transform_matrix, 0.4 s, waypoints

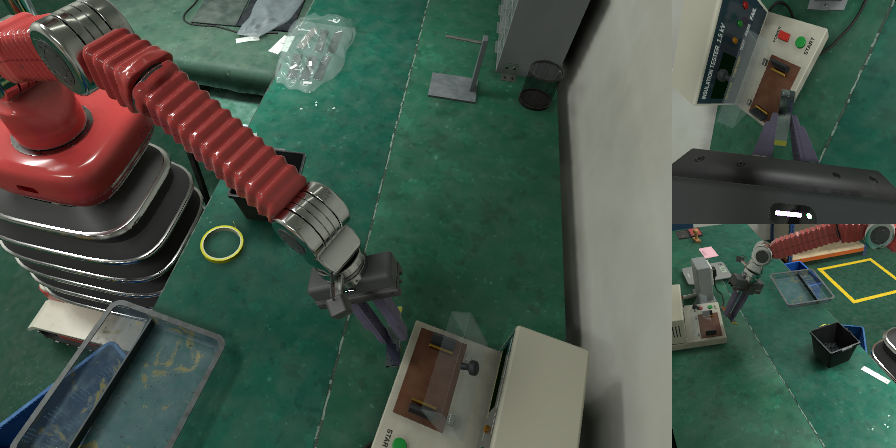R 848 -304 98, 47 -6 -88, -87 -16 -46, 23. Camera 839 -632 827, -15 57 -81, 97 24 0
matrix: 0.116 -0.874 0.471 0.848 -0.984 -0.165 -0.062 -0.304 0.132 -0.457 -0.880 0.098; gripper: 0.023

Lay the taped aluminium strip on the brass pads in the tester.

matrix: -0.132 -0.795 0.592 0.898 -0.991 0.101 -0.086 -0.333 0.009 -0.598 -0.801 0.086; gripper: 0.020
